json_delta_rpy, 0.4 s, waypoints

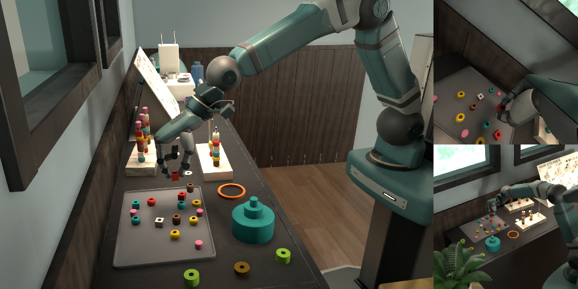R 681 16 103, 2 11 -99, 99 -15 1, 3, tips 15 33 124, 16 59 125, 7 44 66. Base. Camera 802 690 454, -28 -88 -39, -95 31 0

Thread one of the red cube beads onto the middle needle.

{"arm": {"position": {"x": -53.6, "y": -75.2, "z": 44.9}, "rotation": {"roll": -0.2, "pitch": 0.2, "yaw": -7.3}, "grip": 0.00, "thumb": {"thumb_x": 1.0, "thumb_y": 9.8, "thumb_z": -3.1}, "index": {"index_x": 1.9, "index_y": -9.4, "index_z": -3.4}, "middle": {"middle_x": 0.0, "middle_y": 1.0, "middle_z": -3.4}}}
